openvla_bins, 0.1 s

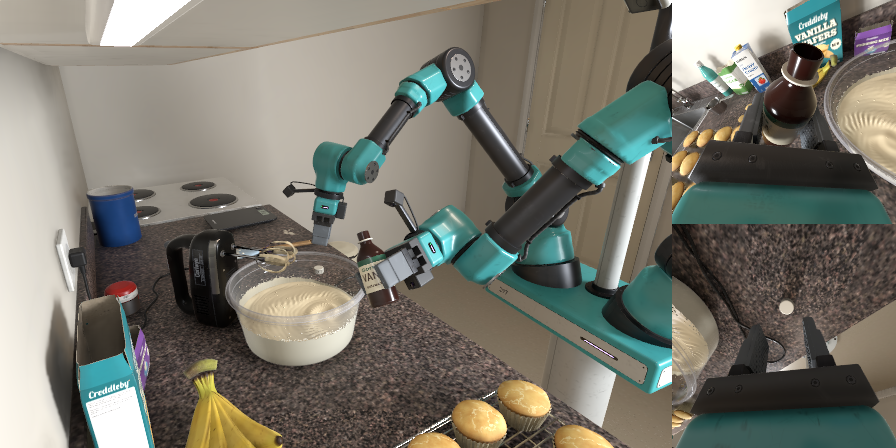R -36 31 991, -17 95 28, 9 -26 96, 45. L 61 82 614, -75 35 -56, -47 31 82, 44. Camera 467, -2 -94 -35

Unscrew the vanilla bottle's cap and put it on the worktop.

131 115 124 124 123 140 121 118 126 133 121 134 118 92
